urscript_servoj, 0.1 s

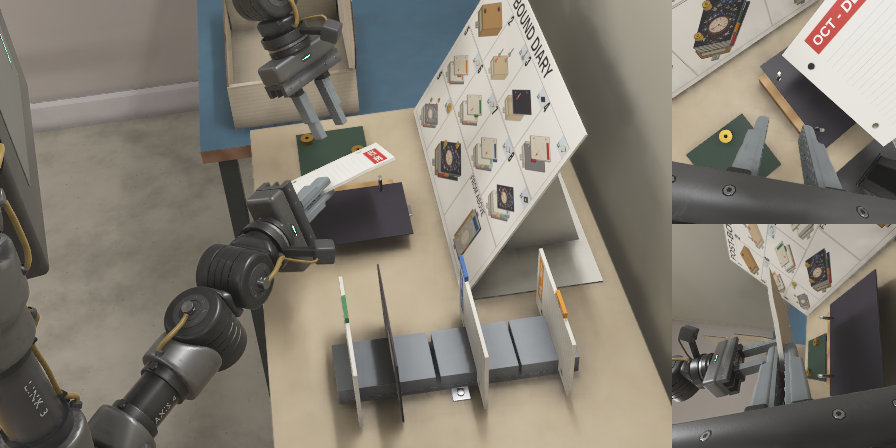R joints 0 10 -39 110 -6 -21 -104, 469 46 138, 70 70 -14, 19 -37 -91, 4. L joints 92 42 -121 111 -33 -11 -88, 517 193 127, 24 -40 -88, -86 -51 0, 32. Torso joints 834. Base. Camera 279 -1019 1100, 14 71 -69, 96 -27 -9
servoj([0.0065, 0.1772, -0.6880, 1.9257, -0.1114, -0.3685, -1.8114]) # right
rq_move(245) # right
servoj([1.6053, 0.7401, -2.1141, 1.9429, -0.5800, -0.1986, -1.5396]) # left
rq_move(181) # left
set_torso([0.834])
set_base([0.000, 0.000, 0.0000])

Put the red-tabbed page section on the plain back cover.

servoj([-0.0604, 0.0636, -0.6862, 1.8264, 0.0025, -0.2877, -1.8349]) # right
rq_move(255) # right
